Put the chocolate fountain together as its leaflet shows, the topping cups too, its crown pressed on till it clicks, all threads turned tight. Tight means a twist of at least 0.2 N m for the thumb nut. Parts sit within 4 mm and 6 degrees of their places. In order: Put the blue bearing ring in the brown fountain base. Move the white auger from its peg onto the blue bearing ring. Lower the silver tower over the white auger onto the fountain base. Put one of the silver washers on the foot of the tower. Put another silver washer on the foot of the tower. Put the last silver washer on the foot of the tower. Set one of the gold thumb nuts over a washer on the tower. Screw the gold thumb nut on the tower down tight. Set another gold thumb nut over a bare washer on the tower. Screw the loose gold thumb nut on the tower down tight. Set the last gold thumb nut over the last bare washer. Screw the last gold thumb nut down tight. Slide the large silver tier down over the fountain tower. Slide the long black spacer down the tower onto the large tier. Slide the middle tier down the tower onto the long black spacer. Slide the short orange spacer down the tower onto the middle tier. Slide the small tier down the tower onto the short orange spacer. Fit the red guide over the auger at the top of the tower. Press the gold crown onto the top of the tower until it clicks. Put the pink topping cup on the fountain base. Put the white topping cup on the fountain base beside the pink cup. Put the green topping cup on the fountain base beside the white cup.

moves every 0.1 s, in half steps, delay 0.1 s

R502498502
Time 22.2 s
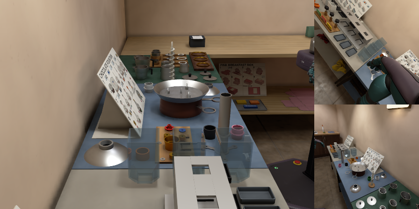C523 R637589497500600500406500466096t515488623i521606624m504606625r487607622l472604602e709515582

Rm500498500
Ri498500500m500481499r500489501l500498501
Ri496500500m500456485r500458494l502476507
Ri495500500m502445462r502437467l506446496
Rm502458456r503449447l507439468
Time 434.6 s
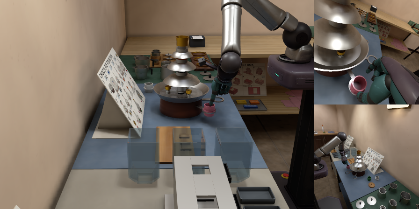C523 R560638583476597508525498597035t514512624i515581625m506543574r490540566l479539559e580530613

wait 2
R510484514t500494500i500507500
R515466527500498502500
R525440553500496502500
R528420577500494500500
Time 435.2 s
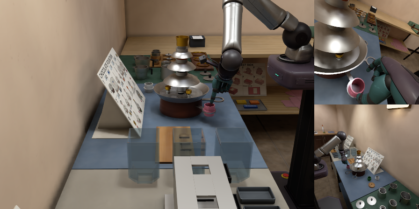C523 R561635585475597508525498597043t514507624i515587625m506543574r490540566l479539559e581528614

R526410599500492500500t501499500
R519410614500492500500e610412586
R509418624500492500500
R498428632500492500500
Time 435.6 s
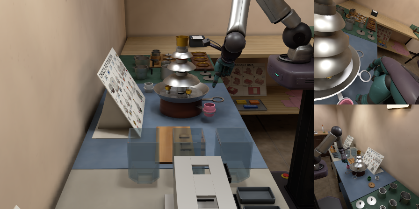C523 R565620602474596506520499598045t515506624i515588625m506543574r490540566l479539559e599511629

R486438638500492500500
R476448640500492500500
R464460640500492500500
R454470638
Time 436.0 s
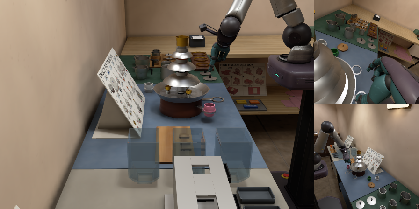C523 R561611624475597505516500599045t515506624i515588625m506543574r490540566l479539559e618502638

R442482638502494500500
R432492634502494500500e513512549
R423502630502492500500e491524557
R414510624500492502500e476536563
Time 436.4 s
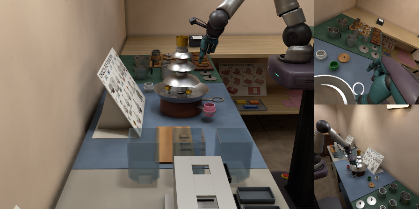C523 R552609642475597504513499599045t515506624i515588625m506543574r490540566l479539559e622502642

R407520617500492502500
R400528607500494502500
R394536598502494502500
R388544589502494502500
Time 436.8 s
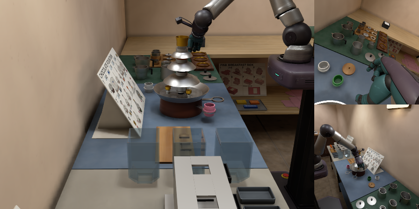C523 R537612660475597502509500600045t515506624i515588625m506543574r490540566l479539559e618508652

R382550577502494502500
R380556567500494502500
R376564552500492502500
R375570539
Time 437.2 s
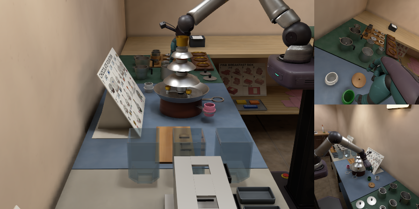C523 R516621674474597501505500600045t515506624i515588625m506543574r490540566l479539559e603524661

R376576523500492502500
R382582512
R404582500502494502500
R432578493
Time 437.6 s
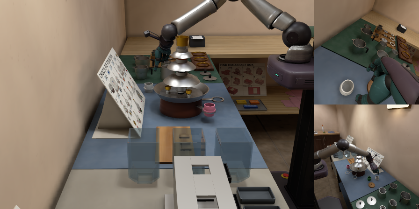C523 R499632678474597500502501600045t515506624i515588625m506543574r490540566l479539559e592536662

R461570491
R483562491
R495544493500500500500
hold
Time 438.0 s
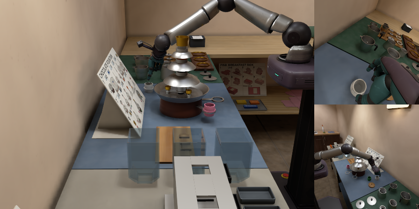C523 R492643677474597500500500600045t515506624i515588625m506543574r490540566l479539559e584548660

hold
hold
hold
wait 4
R500496498
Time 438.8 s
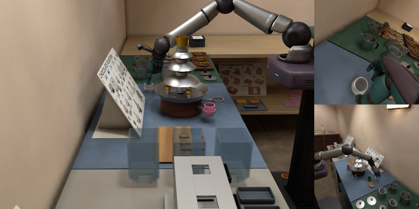C523 R492645676474597500500500600045t515506624i515588625m506543574r490540566l479539559e583550659

hold
hold
R502508498t499506500i500495500
R502520500
R502534500t500505500i500495500
